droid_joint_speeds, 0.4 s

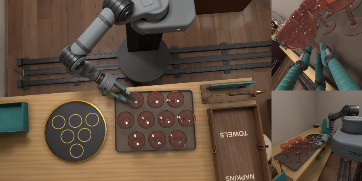R joints 76 -27 96 97 58 81 -37, 436 -123 896, 54 77 -32, 82 -57 1, 26. Torso joints 912. Base. Camera 617 -128 2253, -17 2 -99, 8 100 1

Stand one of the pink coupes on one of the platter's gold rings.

[-0.07, -0.05, 0.03, 0.01, 0.12, 0.03, -0.06, 0.80, 0.000, 0.000, 0.000, 0.000]
